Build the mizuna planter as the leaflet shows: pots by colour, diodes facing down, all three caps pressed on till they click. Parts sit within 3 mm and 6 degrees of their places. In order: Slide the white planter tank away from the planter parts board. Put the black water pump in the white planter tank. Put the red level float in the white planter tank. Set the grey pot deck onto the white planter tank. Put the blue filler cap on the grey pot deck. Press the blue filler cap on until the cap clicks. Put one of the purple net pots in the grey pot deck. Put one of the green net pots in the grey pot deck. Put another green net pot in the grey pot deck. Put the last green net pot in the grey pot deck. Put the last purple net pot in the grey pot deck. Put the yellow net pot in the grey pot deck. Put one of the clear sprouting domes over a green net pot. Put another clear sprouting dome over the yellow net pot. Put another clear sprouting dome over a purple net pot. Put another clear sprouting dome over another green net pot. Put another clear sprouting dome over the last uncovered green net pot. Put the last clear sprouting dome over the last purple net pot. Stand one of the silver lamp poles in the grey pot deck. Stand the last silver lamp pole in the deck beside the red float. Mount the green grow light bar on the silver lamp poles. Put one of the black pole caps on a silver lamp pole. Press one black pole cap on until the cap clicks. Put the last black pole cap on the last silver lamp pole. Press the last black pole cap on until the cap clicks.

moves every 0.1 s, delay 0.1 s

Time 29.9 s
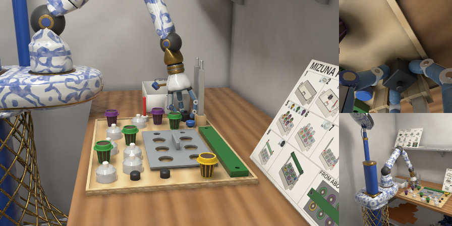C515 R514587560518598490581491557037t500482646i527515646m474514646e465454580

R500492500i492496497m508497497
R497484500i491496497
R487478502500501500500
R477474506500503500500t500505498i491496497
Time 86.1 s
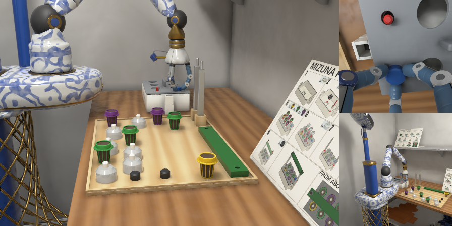C515 R509570601501600501549499587024t500480646i518510647m483510646e450451608

hold
R500501500t500506497i491495496m508495496
R500502500t500499500i499500500m501500500
R500500499i501500500m499500500
R500498499t500499500i502501500m499501500
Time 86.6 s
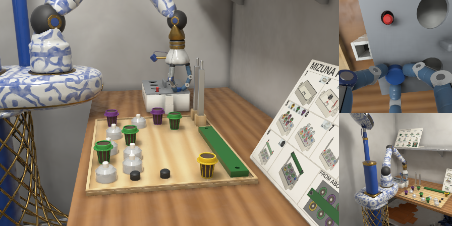C515 R509571601501600501549499587026t500478646i518510647m482510647e451451608

R499497500t500499500m498501500
R499496500t500497500i502501500
R500493500t500493500i506504500m494504500
R500491500t500494500
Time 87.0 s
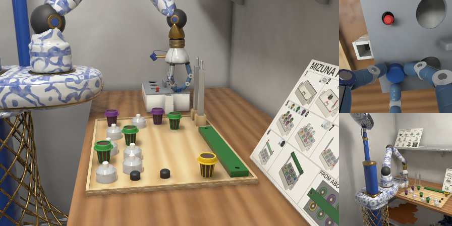C515 R509569601501600501549499587031t500476646i520511647m480511647e450450608

R500492500
R500494500
R500496500
hold
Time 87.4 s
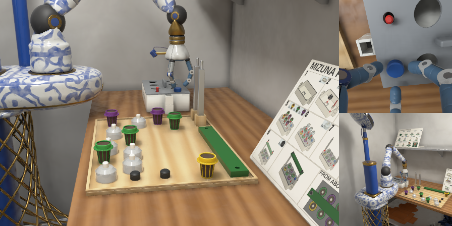C515 R509566601501600501549499587042t500471646i526515647m475515647e449449607

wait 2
Rt500505500i495497499m505497499
hold
Ri495497500m505497500
Rt500505500i496498500m504498500
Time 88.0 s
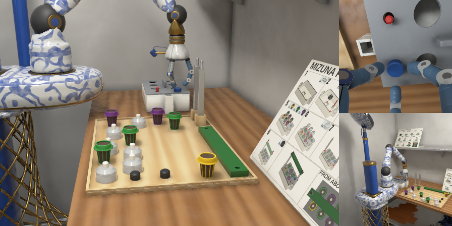C515 R509566601501600501549499587036t500474646i523513647m478513646e448449607

Rt500504500i496498500m503498500
Rt500505500i495497500m504497500
Rt500505500m504497500
Rt500505500i496497500m504498500
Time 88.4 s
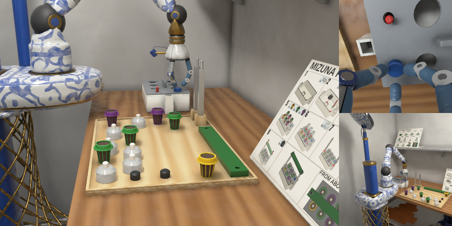C515 R509566601501600501549499587026t500480646i518511647m482511646e448449607

Rt500505500i495497500m504498500
Rt500505500i495497500m504498500
Rt500505500i495497500m504498500
Rt500505500i495497500m504497500
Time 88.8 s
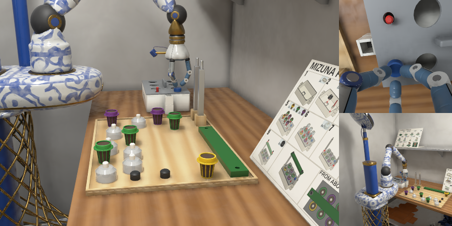C515 R509566601501600501549499587015t500486646i513507647m486508647e448449607

Rt500505500i495497500m504497500
Rt500505500i495497500m504497500
Rt500505500i495497500m505498500
Rt500504500i495498499m505498500
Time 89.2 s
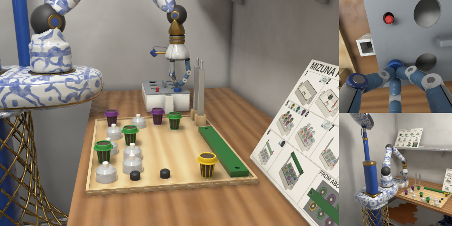C515 R509566601501600501549499587003t500492647i508504647m490505647e448449607

R500502500i496498499m505497500
R500506500t500504498i493496496m505497497
R501506501t500506497i492495496m506496496
R500503501
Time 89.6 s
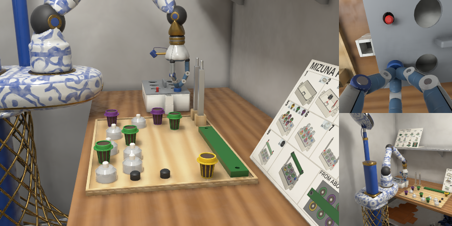C515 R509567601501600501549499587000t500493648i507504648m493504648e449449607

R500502500t500507496i491495495m508496495
Rt500511494i486492491m513493492
Rt500513493i483490489m515491490
R500504499
R501507499
R501510499
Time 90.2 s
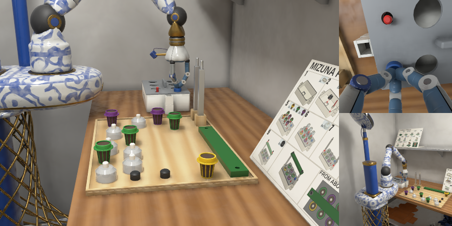C515 R509568602501600501549499587000t500494647i506503647m494503647e449449607

R501515500
R501517500
hold
R501514500
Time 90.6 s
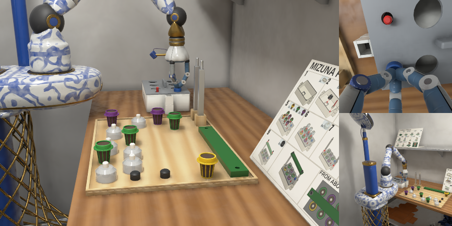C515 R509568601501600501549499587000t500494646i506504647m494504647e450450607

R501509500
R501506499
R501503499
R501502499
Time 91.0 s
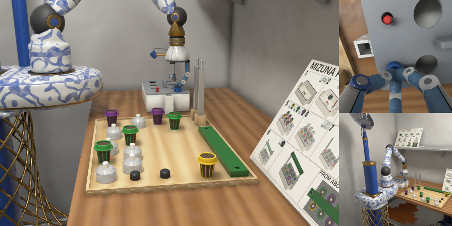C515 R509568601501600501549499587000t500494647i506503647m494504647e450450607

hold
hold
R500500500t500509495i487493492m511494493
R500499500t500495498i501501497m498501497
Rt500482500i517510500m483510500
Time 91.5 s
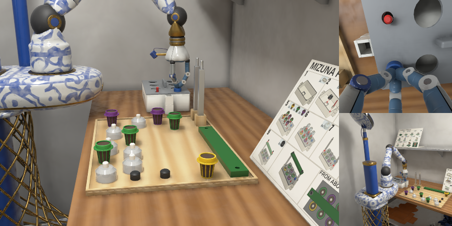C515 R509568601501600501549499587000t500494647i506504647m494504647e449449607

R500498500t500477500i523513500m478513500
Rt500478501
R500498500
R500497499
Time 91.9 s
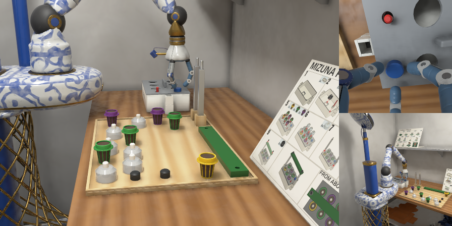C515 R509567601501600501549499587044t500470647i526515647m474515646e449449607

R500497499
R500498500
hold
hold
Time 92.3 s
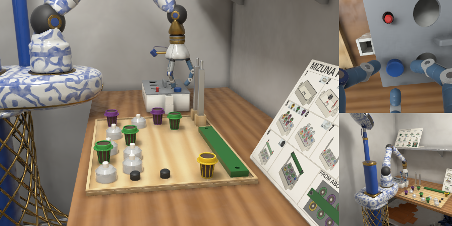C515 R509566601501600501549499587050t500467647i529517647m471517646e449448607

hold
R499492498t500496500i504502500m496502500e495497502
R498483495
R493479484t500496500
R490480471
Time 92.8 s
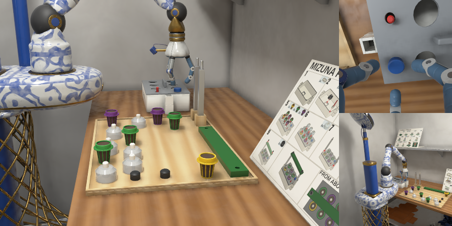C515 R509563601501600501549499587056t500464647i531518647m469518646e447447607

R486485459
R483490453
R482496449499500501500
R482501449e500494480
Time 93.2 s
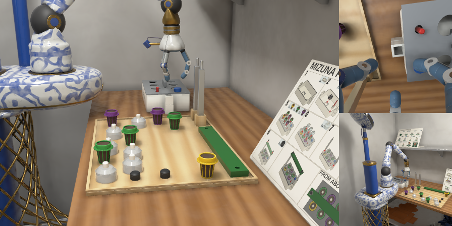C515 R503556585501600501549498587059t500463647i532519647m468519646e442439597

R483506450e504497481
R483510451e508499480
R485516455
R487520463
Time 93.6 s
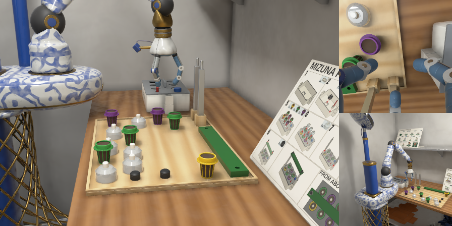C515 R496558563501600501549499587059t500462647i532519647m468519646e444437588

R491521476
R495519488
R498512496
R500504499
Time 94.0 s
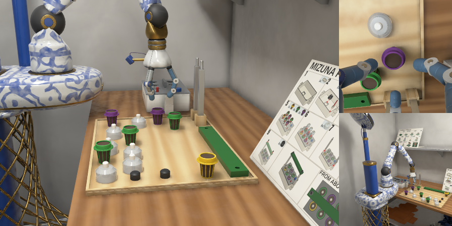C515 R492567552500600501549499587059t500462647i532519647m468519646e450440581

hold
hold
R500508499
R499516499499500500500
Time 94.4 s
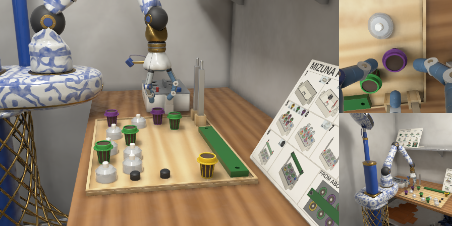C515 R492568552501600500549499587059t500462647i532519647m468519646e451441581

R499520499
R500519500
R500515500500500499500
R500510500
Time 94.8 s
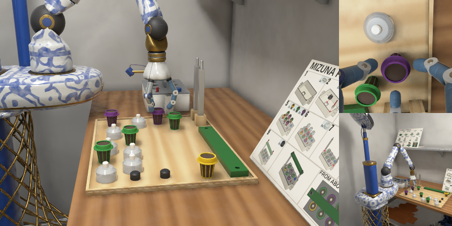C515 R491576551500600500549500587059t500462647i532519647m468519646e456445580

R500505500
hold
R500500500
hold
Rt500503500i497498500m502499500
Rt500505500i495497500m504498500
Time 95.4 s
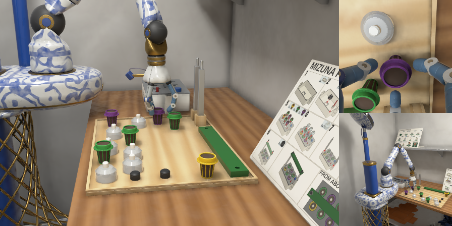C515 R491578551501600500549500587059t500462647i532519647m468519646e458446578

Rt500505500
Rt500505500i495497500m504498500
Rt500505500i495497500m504498500
Rt500505500i495497500m504498500
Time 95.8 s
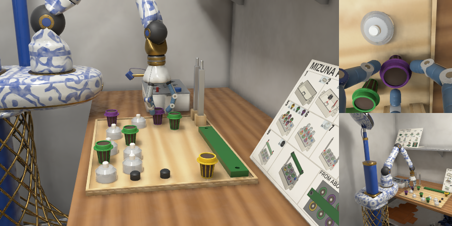C515 R491578551501600500549500587049t500468647i528516647m471517646e458446578

Rt500505500i495497500m504498500
Rt500500499i499500499m504498500
Rt500499500m504498500
Rm504497500
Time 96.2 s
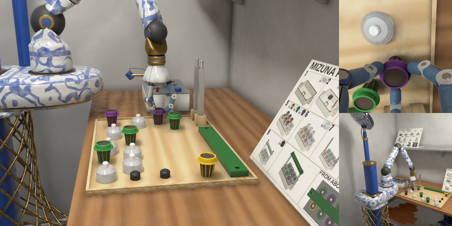C515 R491578551501600500549500587041t500472647i524514647m475515647e457446578

Rm504497500
Rm504497500
Rm505497500
Rm505497500
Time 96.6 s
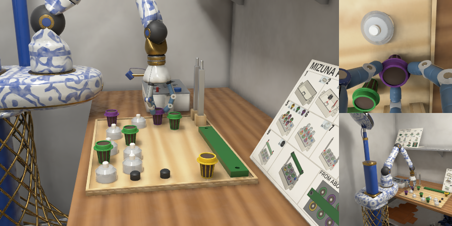C515 R492578551501600500549500587040t500470647i524515646m478513647e457446578

Ri501500500m505497499
Rm506496499
hold
Rt500503499i498499500m503498499
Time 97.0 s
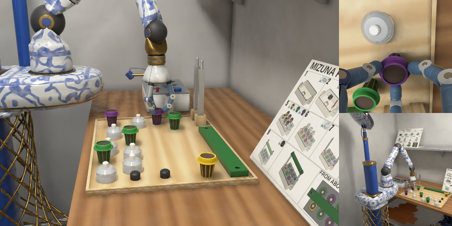C515 R492578551501600499549500587039t500469647i525515646m481512647e457446579

Rt500508498i493496498m507495497
Rt500512496i488493495m511493494
Rt500513496i487492495m513491493
hold
Rt500511496
Rm513491492
hold
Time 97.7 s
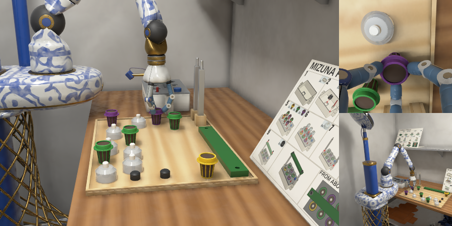C515 R491578551501600500549500587035t500471647i524514646m483511647e457446578

R500500500
R500493500
R500484502t500509497i489493495m511492494e490493509
R501475509t500508497i491495496m509493495
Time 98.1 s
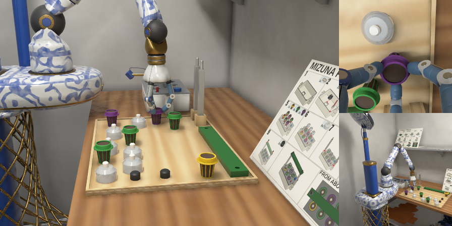C515 R492577551501600500549500587035t500472646i524514646m483511646e457445579

R503469518500499500500i490494496
R505468530500498500500t500509497i489494495m511492494
R507469541500497501500t500511497i487493495m512491494
R509472548500497501500t500511496i487492494m513491493
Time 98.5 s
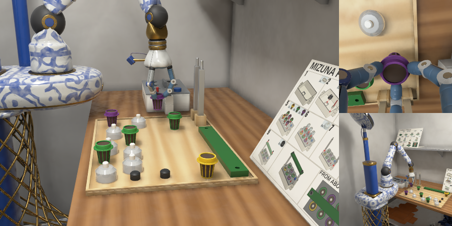C515 R493565559502600500548499588035t500471646i524514646m483511646e447439586

R509476551500497500500e479494523
R509481553501496500500
R510484554501496500500
R511486554500496500500
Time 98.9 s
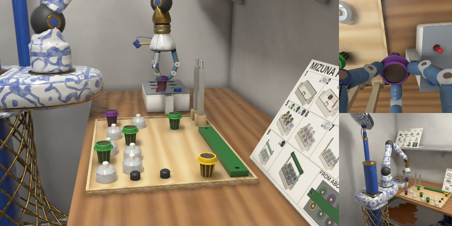C515 R496554580501600500543500590035t500472646i524514646m483511647e438436595

R510488555500496500500
R509491556501496501500t500509497i489493495m511492494e496508522
R510494556501497500500t500510497i487492495m513491493
R511498556501497500500t500511496i487492494
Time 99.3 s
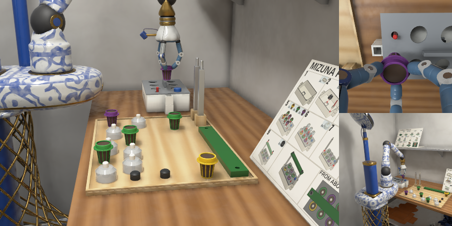C515 R501549604501600499538500592035t500472646i524514646m483511647e435438604

R510501554501497500500
R508506546
R507510536501498500500
R505512523
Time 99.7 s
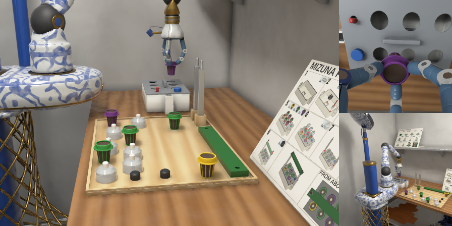C515 R505550626500600499535501594035t500472646i524514646m483511647e436444613

R503513511
R500508504501500499500t500509497i489493495m511492494
R500503501t500507498i491494496m509493495
Re498501503
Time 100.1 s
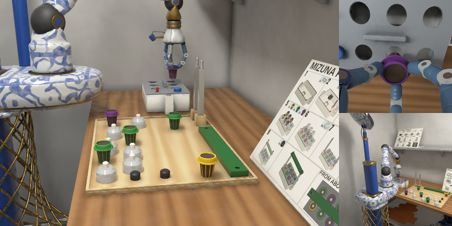C515 R506554633500600500534500594035t500472646i524514646m483511647e439448617

hold
hold
R500505498
R501511498
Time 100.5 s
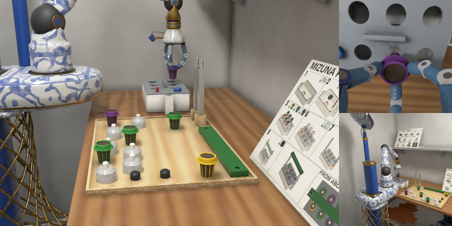C515 R506555633501600500534500594035t500471646i524514646m483511647e438448617

R501515499
R500516500
R500518499
R500518500501500500500
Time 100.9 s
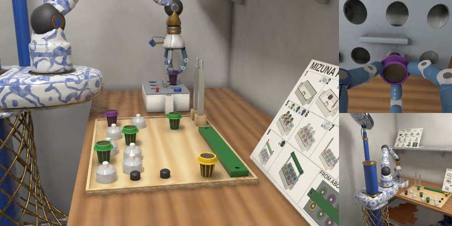C515 R506560632501600500534500594035t500471646i524514646m483511647e441451618

R500516500
R500513499
R500510500
R500508500
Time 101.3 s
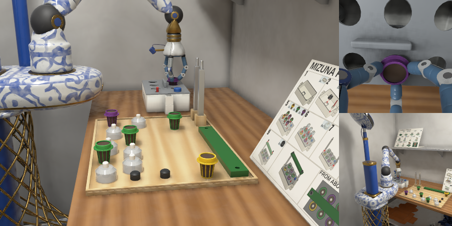C515 R506568632500600501534499594035t500471646i524514646m483511647e443454619

R500506500
R500505500
hold
hold
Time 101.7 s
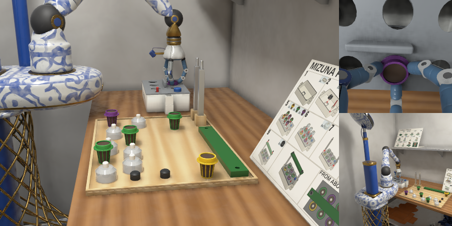C515 R506571632501600501534499594035t500471646i524514646m483511647e445455620

hold
Rt500504499i495497499m505497498
R500499500t500501500i499500500m501500500
R500498500t500499500i501501500m499501500
Rt500498500i502501500m498501500
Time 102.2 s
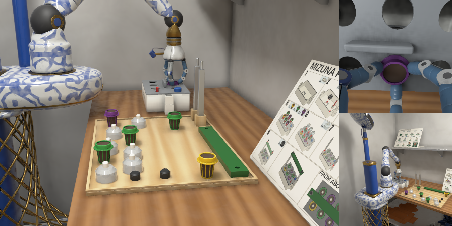C515 R506571632501600501534499594036t500471647i524514647m483512647e445455620

R500498500t500497500i503501500m497501500
R500497500t500497500i503501500m497501500
R500496499t500494500i506503500m490505500
R500496499t500496500i504502500m489505500
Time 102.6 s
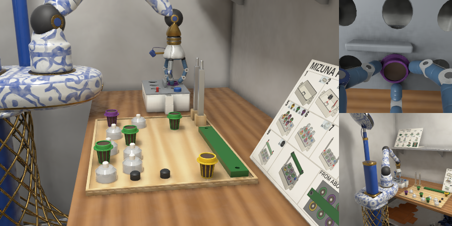C515 R507570633501600501534499594042t500468647i527515647m481513647e444455620

Rt500498500
hold
hold
hold
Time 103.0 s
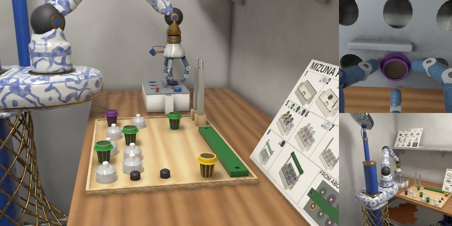C515 R507569632501600501534499594054t500464647i531517647m470518647e444454619

R499491498t500498500i502501500m498501500
R498483493
R495479481e490485491
R492480468
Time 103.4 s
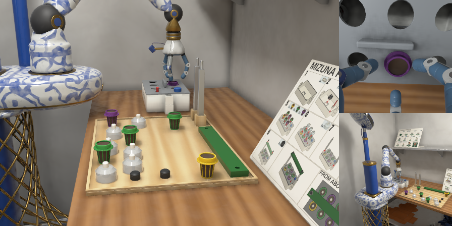C515 R506564630501600501534499594058t500463647i532518647m469519647e443452618

R490482457
R489485450
R489487448499500501500
R489489447
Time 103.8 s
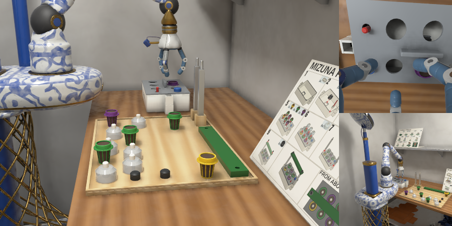C515 R502557611501600502534498594059t500463647i533518647m468519647e439443609

R490492446
R491494445e498490479
R492495446
R493497446
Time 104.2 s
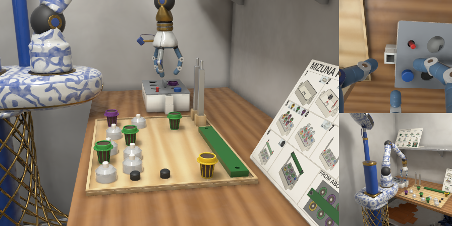C515 R497554588501600501533498594059t500463647i533518647m468519647e437436598

R494499445
R495501445498500500500
R497503445
R500505446e517506483
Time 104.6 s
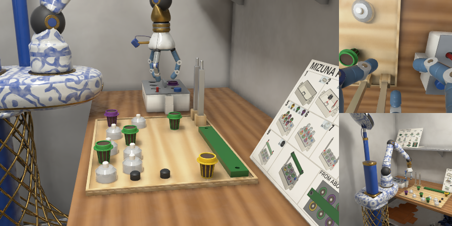C515 R495553565501600501533499594059t500463647i533518647m468519647e439434588

R505510447
R509516450
R516522460
R521524472
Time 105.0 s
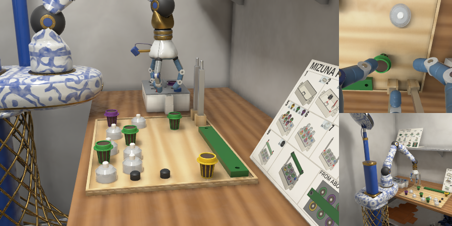C515 R498559543500600501533499594059t500463647i533518647m468519647e448439579

R520522486
R516517496
R510509500
hold
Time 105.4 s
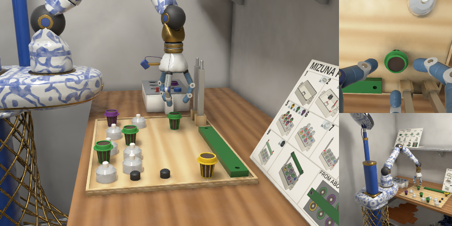C515 R505567538500600500533500594059t500463647i533518647m468519647e459447574

hold
hold
R500505501
R499511502
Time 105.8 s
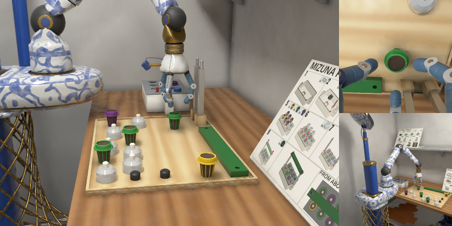C515 R506568538501600500534500594059t500463647i533518647m468519647e460448574

R499515502
R500516501499500499500e508509501
R500515500
R499513500
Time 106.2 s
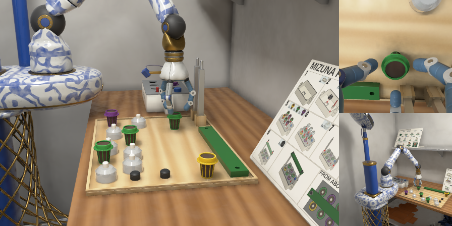C515 R506574538501600499533500594059t500463647i533518647m468519647e462451574

R500509500
R500506500
R500504500
hold
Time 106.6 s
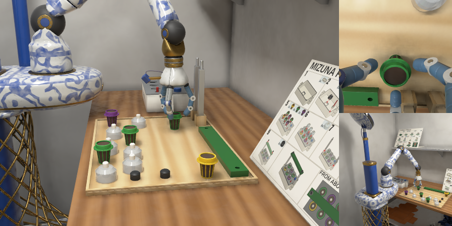C515 R505578538501600499533500594059t500463647i533518647m468519647e465453573

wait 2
Rt500506500i495498500m505497500
hold
Ri495498500
Rt500506500i495497500m505497500
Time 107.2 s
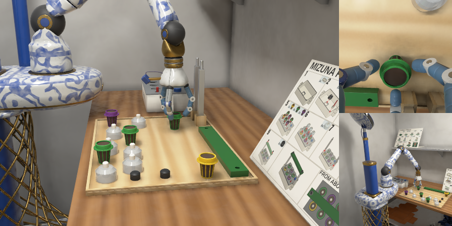C515 R505578538501600499533500594052t500467647i530517647m471517647e465453573

Rt500506500i496497500m505497500
Ri496497500m505497500
Rt500506500i495497500m505497500
Rt500500499i499500500m505497500
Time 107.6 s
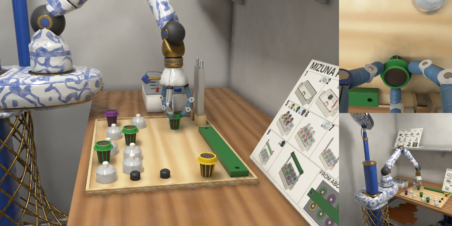C515 R505578538501600499533500594041t500473647i525515647m476514647e465453573

Rt500501499i499499499m501499499
Rt500505498i494497498m507496497
Rt500510497i488494496m511493495
Rt500513496i485492494m515491493
